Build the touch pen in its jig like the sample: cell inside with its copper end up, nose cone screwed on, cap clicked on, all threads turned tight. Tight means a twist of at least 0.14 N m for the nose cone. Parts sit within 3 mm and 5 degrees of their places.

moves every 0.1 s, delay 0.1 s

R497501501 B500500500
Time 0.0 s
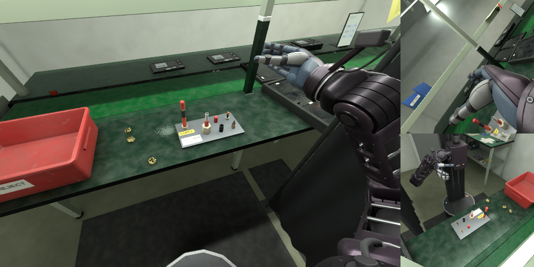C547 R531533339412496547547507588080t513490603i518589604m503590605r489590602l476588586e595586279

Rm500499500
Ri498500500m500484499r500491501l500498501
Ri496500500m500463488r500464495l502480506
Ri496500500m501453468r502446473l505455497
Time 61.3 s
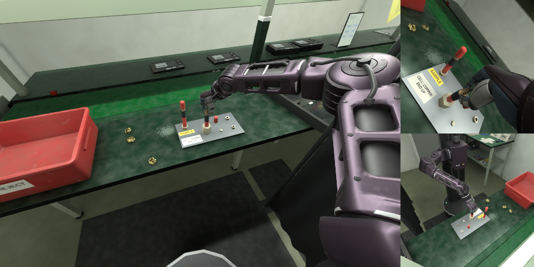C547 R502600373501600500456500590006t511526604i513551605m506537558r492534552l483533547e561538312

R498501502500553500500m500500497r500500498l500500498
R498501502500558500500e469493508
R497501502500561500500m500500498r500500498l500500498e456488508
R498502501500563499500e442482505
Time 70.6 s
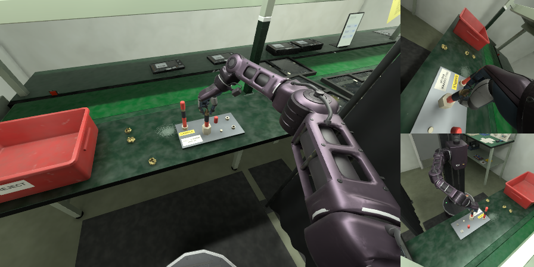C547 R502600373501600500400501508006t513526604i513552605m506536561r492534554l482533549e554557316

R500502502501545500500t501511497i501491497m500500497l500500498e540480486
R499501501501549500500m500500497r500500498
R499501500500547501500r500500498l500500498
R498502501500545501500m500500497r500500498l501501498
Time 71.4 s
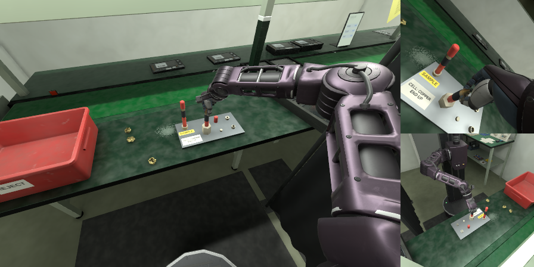C547 R502600373500600500490500599005t511526604i513552605m506536554r492533549l482533544e559541314

R499502502500554500500t504510497m500501499r500501498l500501499e469492508
R498502502500552500500e460483506
R498502501500543499500e460479502
R498501501500530499500t504508498i500494498e471482499
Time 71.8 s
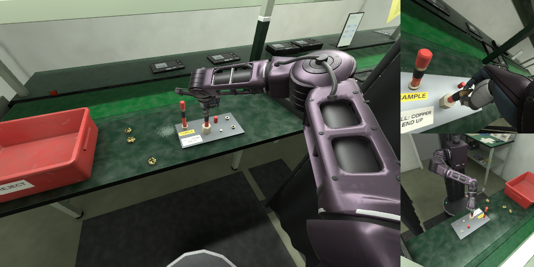C547 R502600373500600500552500585005t510527603i513552605m506537553r492534548l482534543e543536316

R499501501500506499500t501502500i500498500
R499501501500483500500t500498500i500501500r500500501
R500501501499464500500t500497500i500502500e537492492
R499501501499453500500
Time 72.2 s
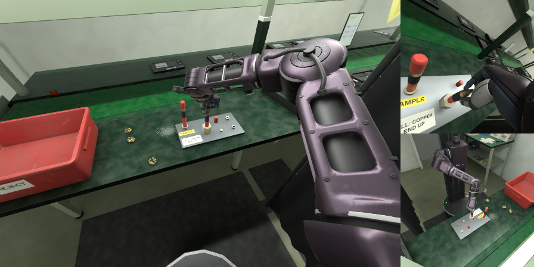C547 R502600373500600500526500597009t509524604i513554605m506537553r492534548l482535543e545533315

R499501501499447500500
R499501501500448500500t501499500m500499501l500499501e541504490
R499501502500451500500t502499500i500502500m500499505r500499502
R499501502500455500500m500499506r500499505l500499504
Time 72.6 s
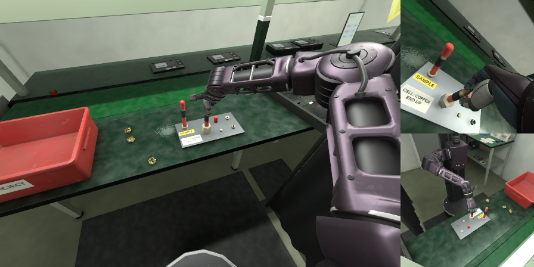C547 R502600373501600500464501593010t510523604i513555605m506536555r492534549l482534544e558536312

R499502502500456501500t502499501m499499506
R499502502500456501500i500501501m499500504
R499502502500456500500m500501503r500501503l500500503
R500502501500452499500m500500502
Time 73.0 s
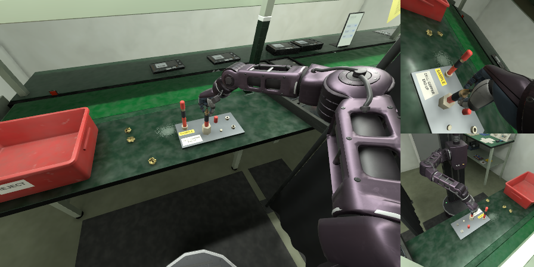C547 R502600373501600500417501556012t512522604i513557606m505536561r492533554l482533548e562547313

R499501500500450500500m500501502
R498501500500457501500
R498502501500469500500
R499502502500483499500
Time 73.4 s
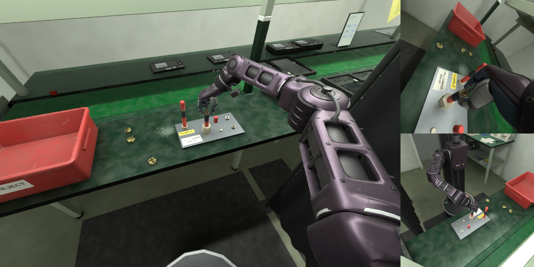C547 R502600373500600500400500501012t512522605i513557606m505537563r492534555l482533550e552555317

hold
hold
hold
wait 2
Rt501506500i500494500
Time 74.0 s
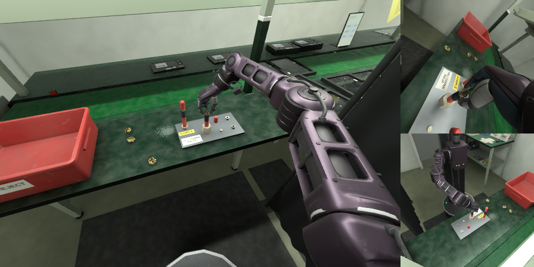C547 R502600373501600500400501495012t512522605i513557606m505537563r492534555l482533550e549556317

hold
Ri500493500
Rt500502499i500496499
Rt501512496i502486495m500500498r499500499l501500499
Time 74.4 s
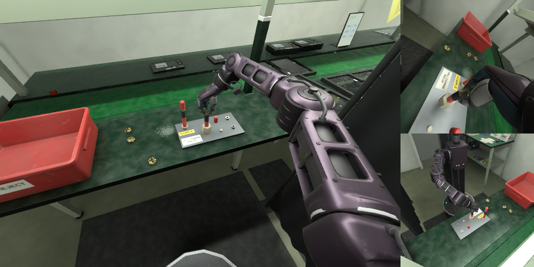C547 R502600373501600500400501495007t512525605i513552606m505537563r492534555l482533550e549556318

Rt502523491i504477490m500500497r499500497l501500498
R499502501500502500500t504530486i506472485
R499502501501509500500m500500497l500500498
R500501501501517500500t504529487m500500497r500500498l500500498e529492493
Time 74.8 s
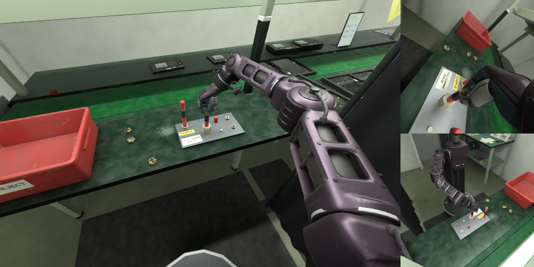C547 R502600373501600500400501500004t512527604i513550605m505537560r491534553l482533548e552555317

R500501501500521501500r500500498
R499501501500523501500m500500497r500500498l501501498
R499501501500523500500
R499501502500523500500t508529487m500500498r500500498l500500498
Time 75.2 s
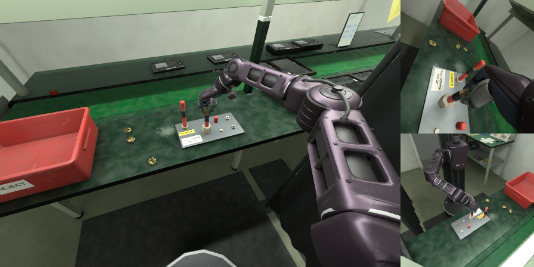C547 R502600373500600501405500531004t508527604i513550605m505537556r491534551l482534545e560552314

R499501502500522500500m500500498r500501498l500500498e516485493
R499501501500523500500
R499501501500523500500t511527488i504476488m500500498r500501498
R500501501500522500500t513529487i505474487m500501498l500501499e508481494
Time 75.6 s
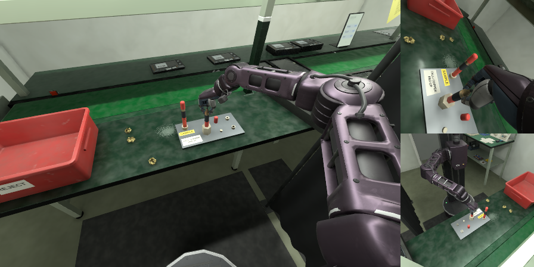C547 R502601373500600501419500559003t505527603i514549605m505537554r492535548l482534544e563547313

R500501501500514500500t515529487r500501499
R499501501r500501499
hold
Rt516529487
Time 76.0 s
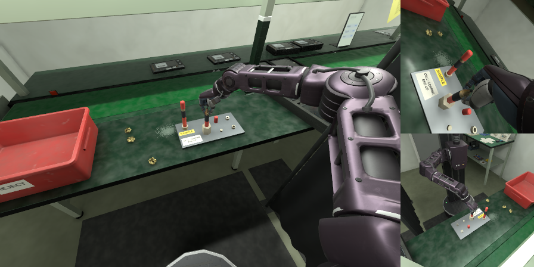C547 R502600373500600501427500568004t505528603i514549605m505538553r492536547l482535543e563543312

hold
R500501502497502502500t509516496i501486495
R501501503493505506500t499500500i500499500
R502501503489507511500t500498500i500502500
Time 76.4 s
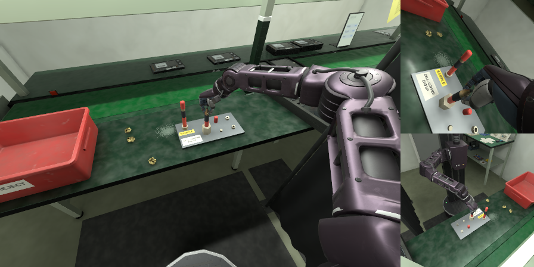C547 R502600373494600495430500571006t504526604i513551606m505538553r492536547l482535543e564545312

R503502504486509515500t501496500i501504500
R504503504484511519500t503493500i500507500m500500502r500500501l500500501
R503503504483512522500t505494500i499507499m500499505r500497503l501498502
R503503503483512524500t505497501i499504500m500498506r500498505l500498504
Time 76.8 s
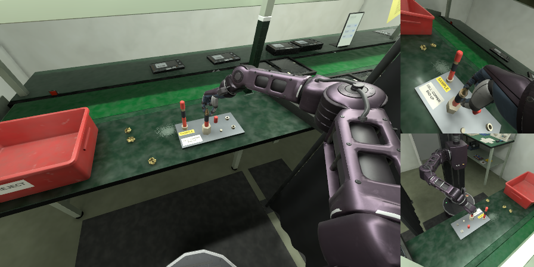C547 R502600373470593477440500580014t507521604i514557605m505538555r492535548l482535544e566553312

R503504503483513526500t504499501m500499506r500499503l500499503e516524492
R503505502484513527500t503500500m500500505r500500502l500500502e517524490
R503505502485513527500m500500502r500499502l500501503
R502506501487512526500m500500502r500500502e516532487
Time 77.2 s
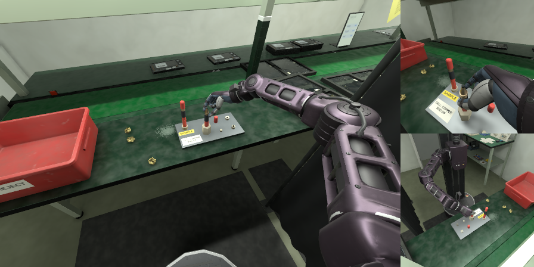C547 R503600373434568467455500589015t512520604i513559606m505537561r492533552l482533547e570563309

R502506500490511524500t501500500r500500502l500500501e515536485
R501505500492509522500l500500501e512536484
R501504500493508518500r500500502e509530486
R500504501495506513500l501499501e507521488
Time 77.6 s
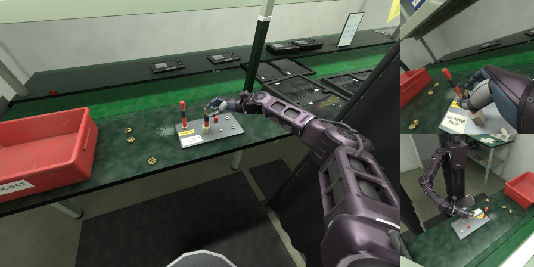C547 R503601373412537471469500595015t512520604i513558606m505537562r492533555l482534549e573577305

Rl501499501
hold
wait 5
R499501500
hold
